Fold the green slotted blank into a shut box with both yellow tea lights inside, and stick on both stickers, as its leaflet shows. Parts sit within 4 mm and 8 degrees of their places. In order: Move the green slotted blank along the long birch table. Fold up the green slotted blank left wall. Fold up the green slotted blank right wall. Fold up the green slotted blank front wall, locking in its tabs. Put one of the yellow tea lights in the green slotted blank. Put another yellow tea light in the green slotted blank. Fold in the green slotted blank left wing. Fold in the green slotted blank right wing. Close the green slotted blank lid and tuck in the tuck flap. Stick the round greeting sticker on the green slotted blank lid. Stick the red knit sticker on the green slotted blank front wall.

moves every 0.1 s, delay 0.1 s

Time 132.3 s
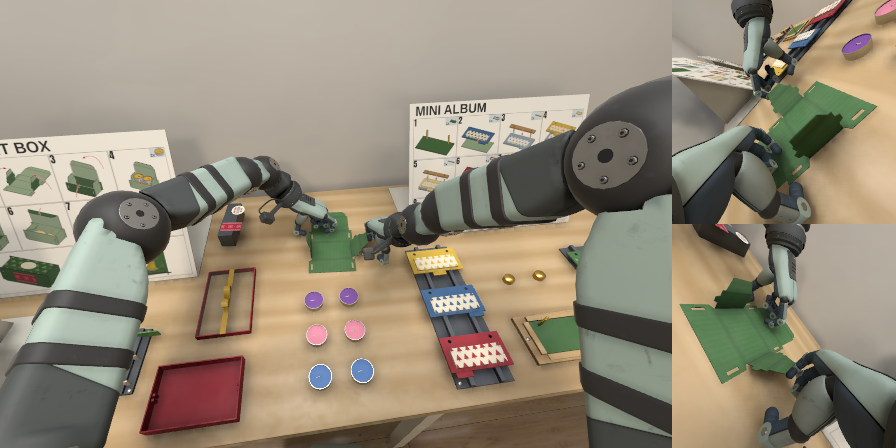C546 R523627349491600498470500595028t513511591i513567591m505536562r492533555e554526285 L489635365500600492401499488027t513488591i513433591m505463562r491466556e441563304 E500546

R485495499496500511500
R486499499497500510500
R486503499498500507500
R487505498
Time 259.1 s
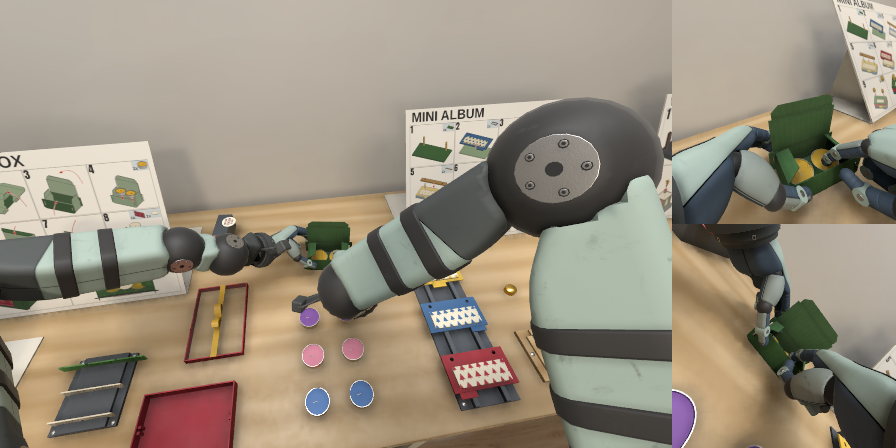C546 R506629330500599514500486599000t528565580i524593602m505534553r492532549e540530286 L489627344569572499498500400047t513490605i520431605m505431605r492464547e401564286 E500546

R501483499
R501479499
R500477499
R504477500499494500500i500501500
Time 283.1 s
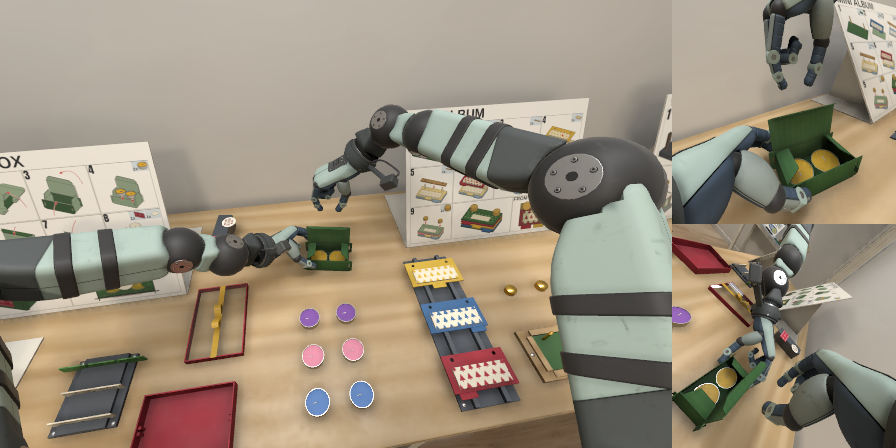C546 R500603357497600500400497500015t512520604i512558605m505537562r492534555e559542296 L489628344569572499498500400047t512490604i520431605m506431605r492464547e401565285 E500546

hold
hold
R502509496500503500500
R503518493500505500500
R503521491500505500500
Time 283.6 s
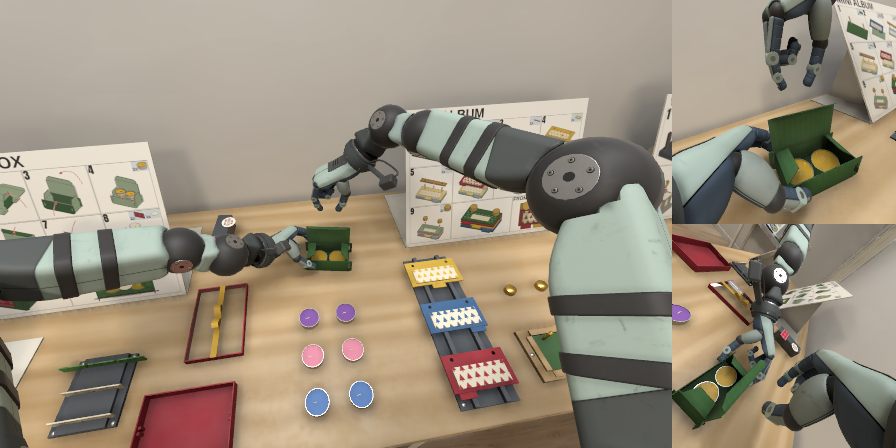C546 R500606357497600500400497503015t512520604i512558605m505537562r492534555e559542296 L489628344569572499498500400047t512490604i520431605m506431605r492464547e400565285 E500546

R502518491500503500500 Lt502483498
R501511488
R500504485
R500500484
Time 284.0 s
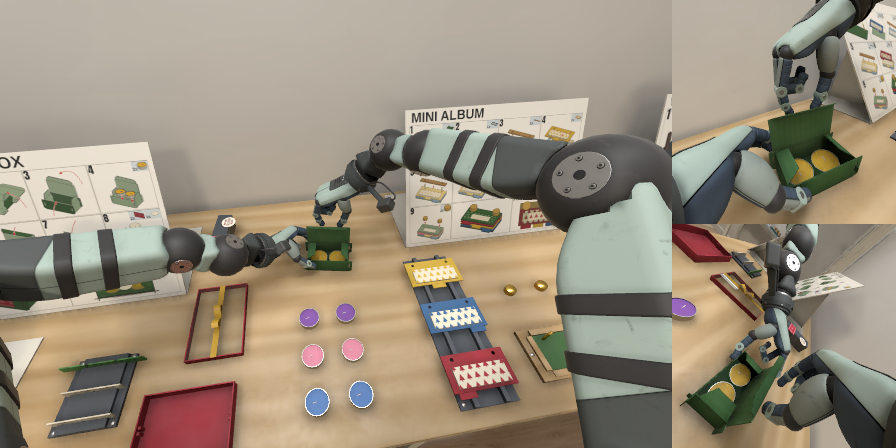C546 R500612353497600500400497507015t512520604i512558605m505537562r492534555e561540294 L489628344569572498498500400047t512490604i520431605m506431605r492464547e400565285 E500546

R500501484500501499500e505494495
R499503483500506496500
R499504483499512493500
R500504485500518497500t501500501
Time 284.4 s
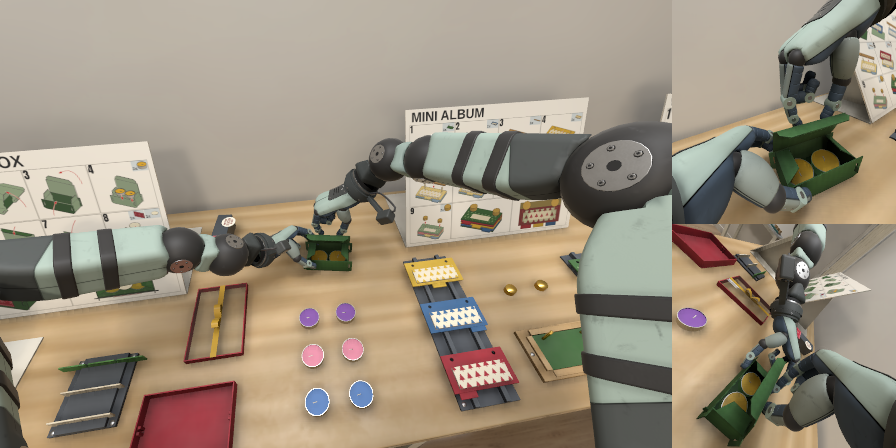C546 R500613346500600500401500512015t512520604i512558605m505537562r492534555e561534291 L489627344569572498498500400047t512491604i520432605m506431605r492464547e400564285 E500546

R501505488502523504500 Lt503483498
R503505489503525508500
R503505490504525509500
R502504491507522511500t502500500
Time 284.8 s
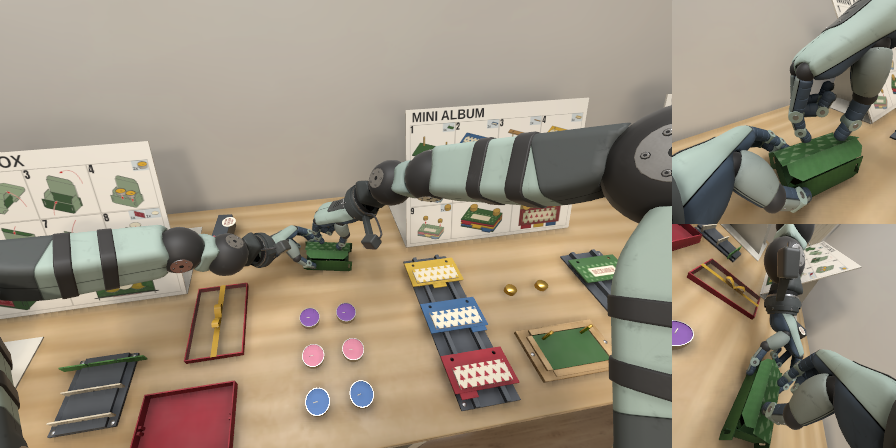C546 R500615342495600503410495544015t512520605i512558605m505537562r492534555e566530286 L489627344569572499498500400047t513491604i520432605m506431605r492464547e400565285 E500546

R502504493510520513500
R503503494510518513500
R503503495509515512500
R502502497507510508500
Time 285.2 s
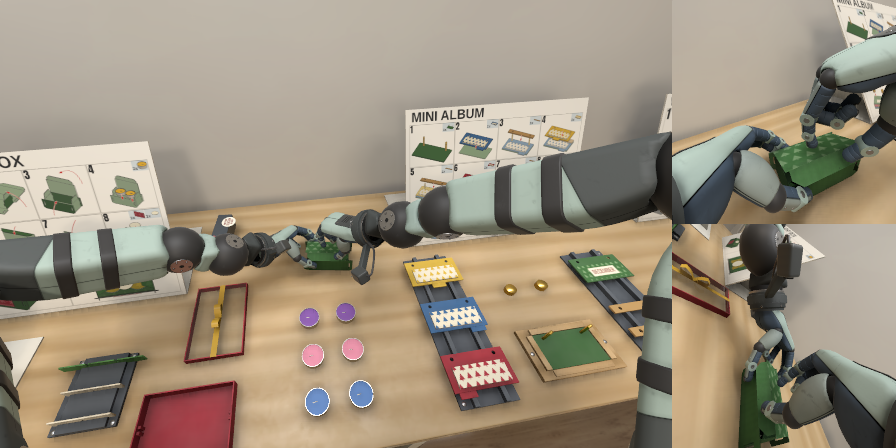C546 R500617340480596518429473565015t514520605i512558605m505537562r492534555e572531286 L489627344569572499498500400047t513491604i520431605m506431605r492464547e400565286 E500546

R501501498504506504500
R500500499502503502500t499500500
hold
Ri501500501
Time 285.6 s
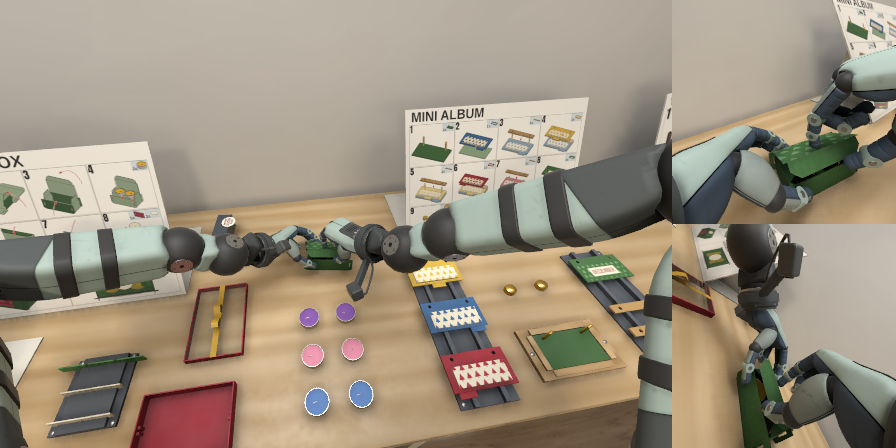C546 R500617339476594525436466569015t514520605i512558605m505537562r492534555e573532286 L489627344569572499498500400047t513491604i520431605m506431605r492464547e400565285 E500546

hold
Ri501500500
R500499501496497496500t499500500
R499500504493495493500
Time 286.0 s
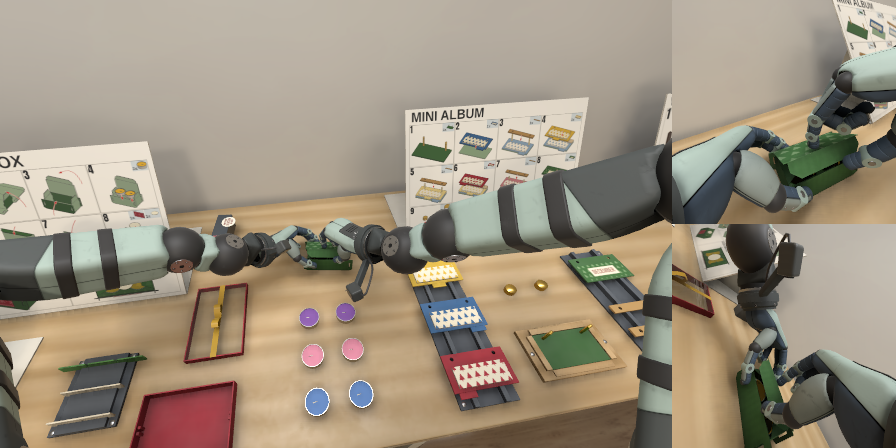C546 R500618339477594524436466569015t513520605i513558606m505537562r492534555e572531286 L489627344569572499498500400047t513491604i520431605m505431605r492464547e400565285 E500546

R499501505494494493500
R500502505496494496500i499500500
R501503504498494498500t499501499
R501503504498495498500
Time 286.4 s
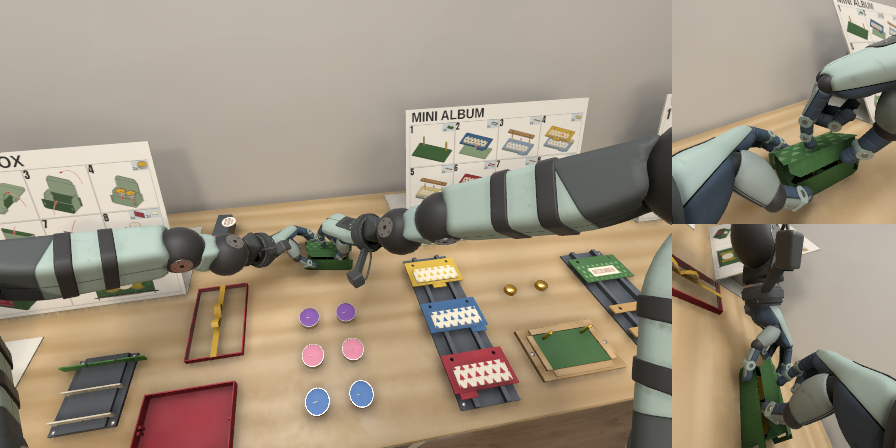C546 R500618342483597515428477565015t513520605i513558605m505537562r492534555e570531287 L489627344569572499498500400047t514490604i520431605m505431605r492464547e401565286 E500546

R501503503499496498500
R500503501500497499500t498501499
R500503500500497500500t498501500i500499500
R500503500500497500500 Lt499483498
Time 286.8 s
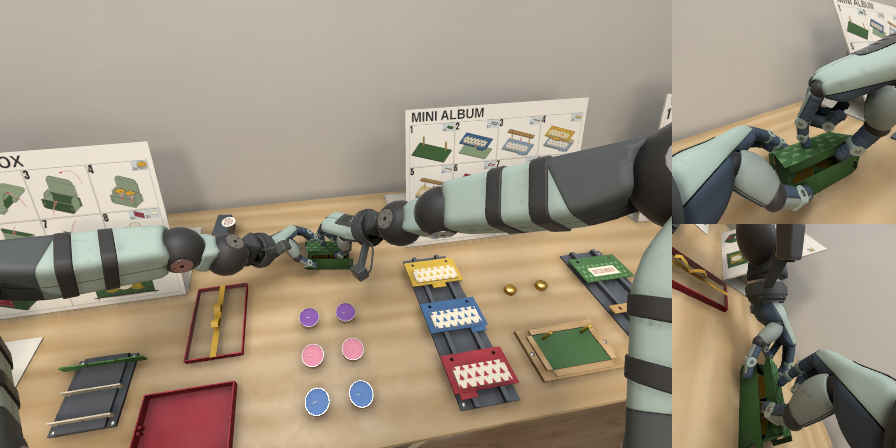C546 R500619343484598513424479561016t513520604i512558605m505537562r492534555e570532288 L489627344569572499498500400047t514490604i520431605m505431605r492464547e400564286 E500546

Rt498502500
hold
R501501499
Rt498504499
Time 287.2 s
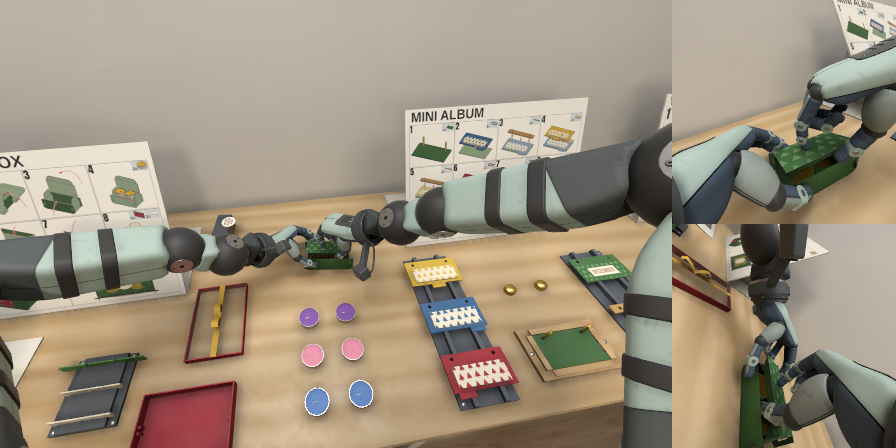C546 R500620343483598513422479559016t513519605i512558605m505537562r492534555e570533288 L489627344569572499498500400047t514490604i520431605m505431605r492464547e400565286 E500546

hold
R501501499499501498500
R501502499497502497500i501499500
R501503499497502496500 Lt498483498
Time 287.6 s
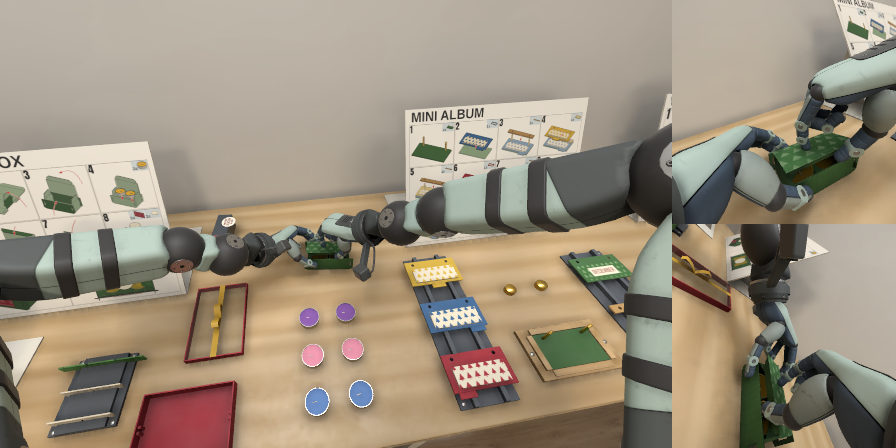C546 R500620343484598512423480560016t513520604i512559605m505537562r492534555e569532288 L489627344569572499498500400047t514490604i520431605m505431605r492464547e400565286 E500546

R501503498496502495500t497504500
R500502496493499490500
R499501495490496487500i500497500
R499501495492496490500
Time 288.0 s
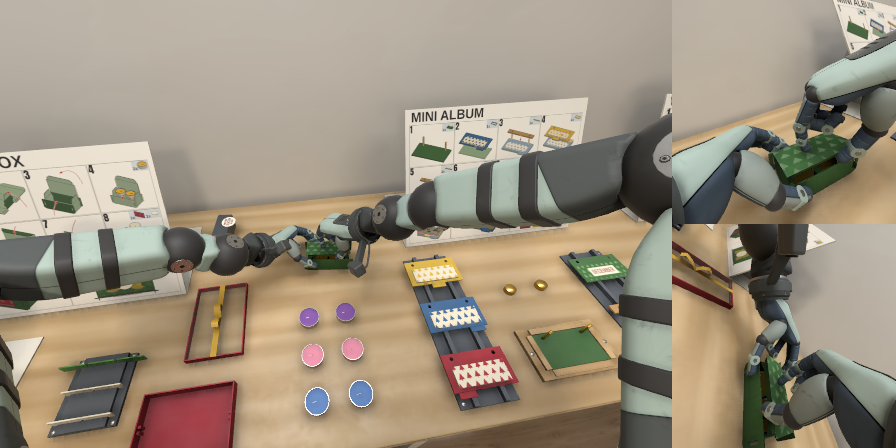C546 R500620342494600505422492561017t513519605i512561605m505537562r492534555e563530287 L489627344569572499498500400047t513490605i520431605m505431605r492464547e400565286 E500546

Ri502494500
Rt498504499
Ri502494500
R501502498499499499500i501494499 Lt499487498i500506500m500506499
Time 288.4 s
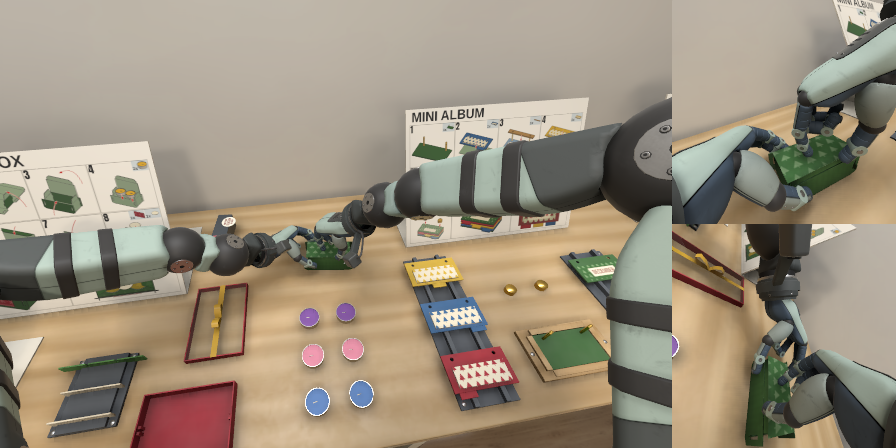C546 R500619341499600500420499560015t512521605i512560606m505537562r492534555e562529287 L489627344569572499498500400047t513490605i520431605m505431605r492464547e400565286 E500546

R500501498497496496500t498503499 Lt500496500i500502500m500502500
R499501498496494494500i501494499 Lt500501500i500499500m500499500
R500502498497495495500t498502499i501494499
R501503498t499501499 Li500499500m500499500
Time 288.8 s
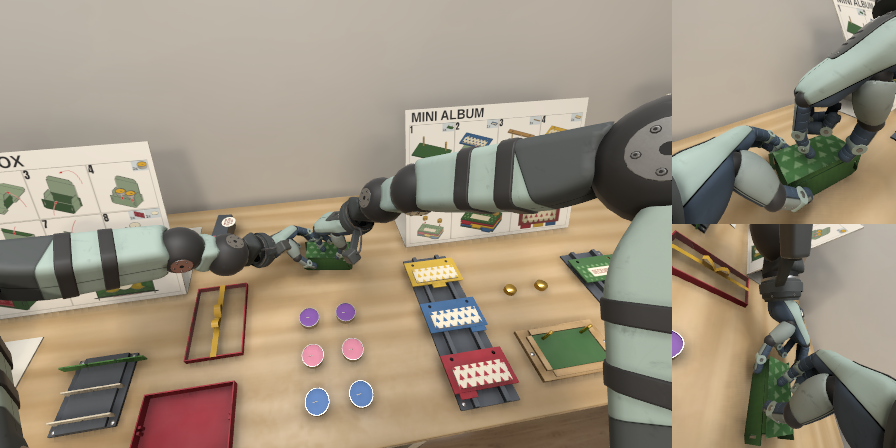C546 R500619341504600497417505555011t511523604i513557605m505537562r492534555e559529287 L489627344569572499498500400049t513492605i520430605m505430605r492464547e400564286 E500546

Rt502498500 Lt500501500i500499500m500499500
R502504497499500499500t502497501i501497499 Lt500502500i500497500m500497500
R501505497 Lt500507500i500493500m500494500r500501502
R501505497i501499499 Li500494500r500501504
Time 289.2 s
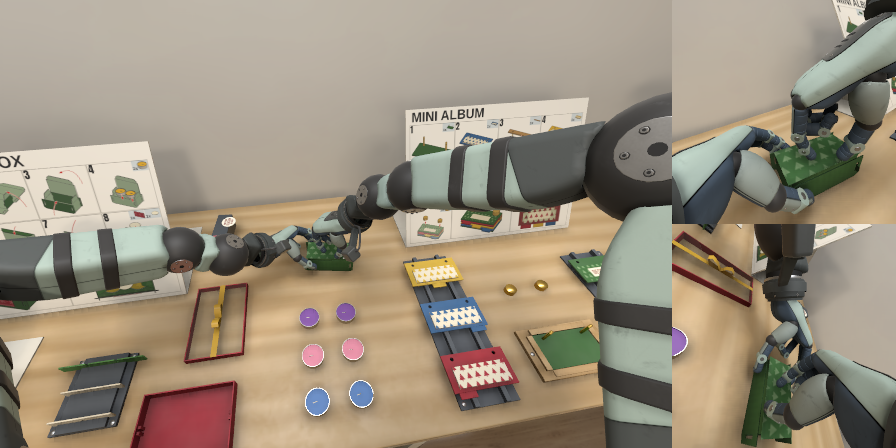C546 R500620341506600497416507554012t512522604i513555605m505537562r492534555e558529287 L489627344569572499498500400053t513494605i520428605m505428605r492464547e400565286 E500546

R501505497 Lr500501504
R502505497i499501500 Lt500501500i500499500r500501505
R502505497i499501501 Lt500499500r500501504
R501504497i499502501 Lr500501504
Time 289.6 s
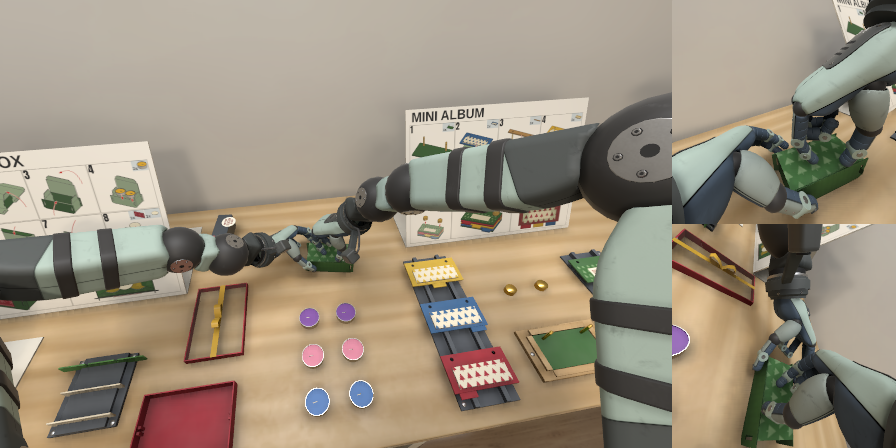C546 R500621341506600496416507554013t512521605i513555604m505537562r492534555e558530288 L489627344569572499498500400063t513499605i520423605m505424605r492466552e400564285 E500546

R502505498
Ri499503501
Ri499504501
hold
Ri499505502
Ri499506502
Ri500507502
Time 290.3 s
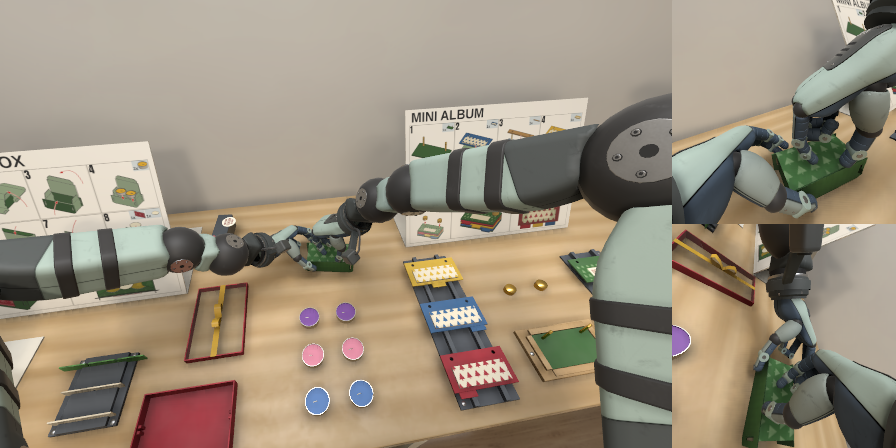C546 R500621341505600497416506554013t512521605i513555605m505537562r492534555e558530288 L489627344569572499498500400062t513498605i520423605m505424605r492466555e400565286 E500546

R502503499
R501502499i500508501
R501500499i499508501
R501498498i499508501
R500496498i499507501
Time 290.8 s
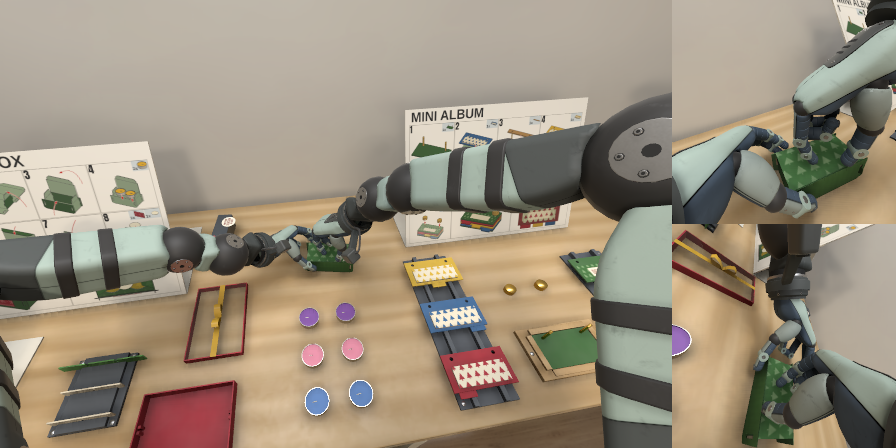C546 R500620341506600496416507554015t512521605i513559606m505537562r492534555e558529287 L489627344569572498498500400062t513498605i520423605m505424605r492466555e400565286 E500546

R500493499i499504500
R500489499i500498500
R501487499i500495499
R501486499
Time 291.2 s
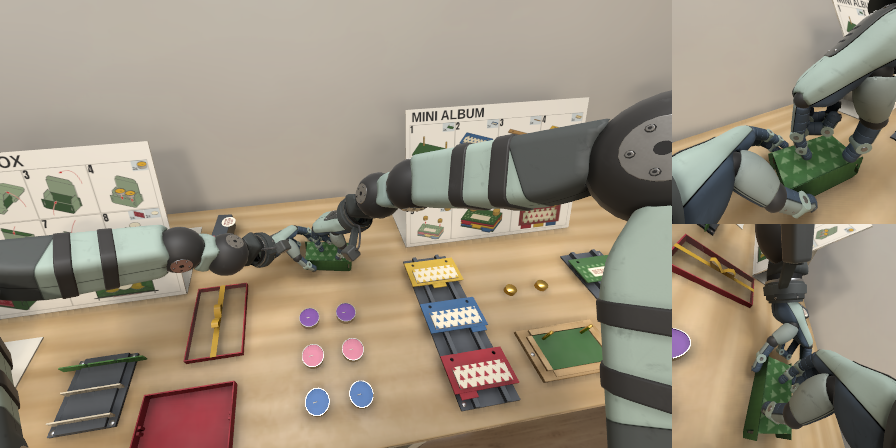C546 R500617340506600496416507554017t512521605i512563606m505537562r492534555e559527285 L489627344569572499498500400062t513498605i520423605m505424605r492466555e400564285 E500546

R501487499i500496499
R500491499
Ri500499500
hold
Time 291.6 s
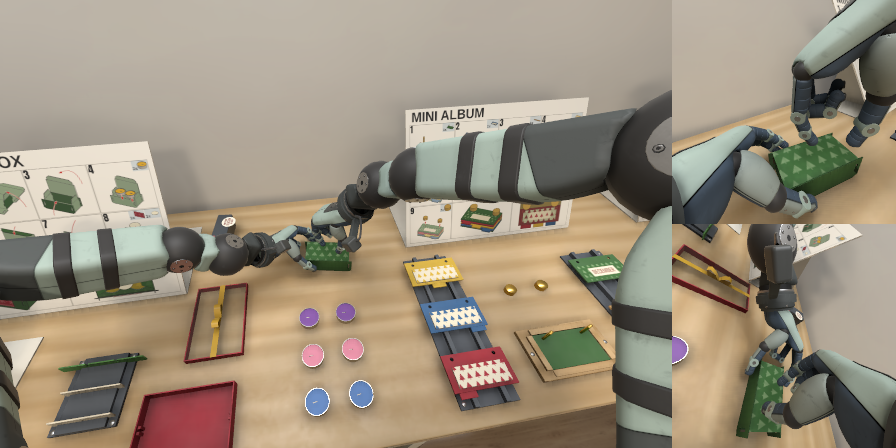C546 R500613340506600496416507554015t512521605i512558605m505537562r492534555e559526284 L489627344569572499498500400062t513498605i520423605m505424605r492466555e400564285 E500546

R501500499
hold
hold
hold
R501500499
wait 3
R509488496502499500500e510495494 L496495499500501500500
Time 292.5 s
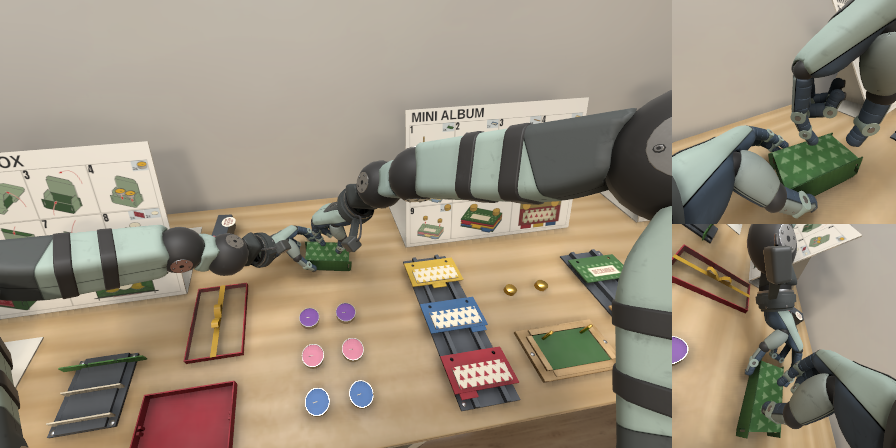C546 R500613340506600496416507554015t512521605i513559606m505537562r492534555e559526284 L489627344569572499498500400062t513498605i520423605m505424605r492466555e400564285 E500546

R519477493505498499500e517487485 L492491500500502500500
R533476489510497498500e525482476 L489488500
R545482486513497497500 L488487499
R551486484514496496500 L487486499500501500500
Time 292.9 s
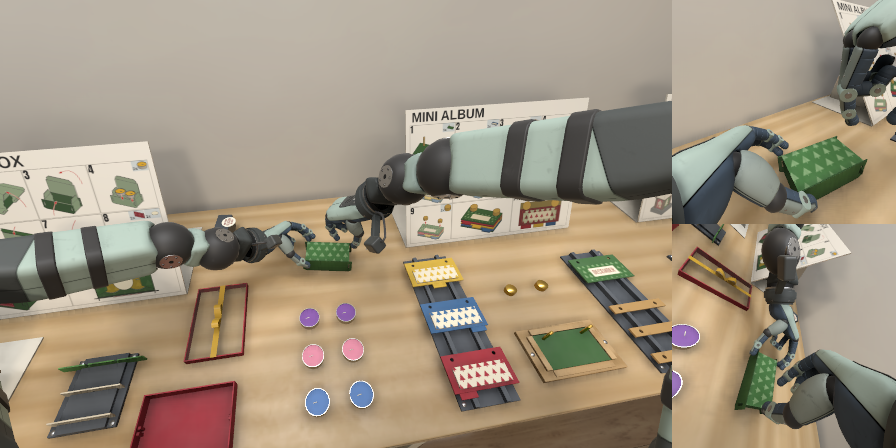C546 R512605337508599509415503552015t512521605i513559606m505537562r492534555e569519274 L485623344569572497496500400062t513498605i520423605m505424605r492466555e397563282 E500546

R551487484514496496500 L487485500
R547488486513496496500 L486485501
R541490488511496497500 L487486500
R529493491508497498500 L491490499
